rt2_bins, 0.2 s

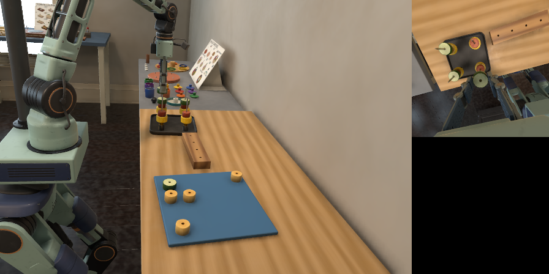R 366 344 197, 0 0 -100, 0 -100 0, 39. Base. Camera 278 -940 578, 20 89 -42, 98 -17 9

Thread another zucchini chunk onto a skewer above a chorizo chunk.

0 129 128 119 128 128 128 196 128 128 128
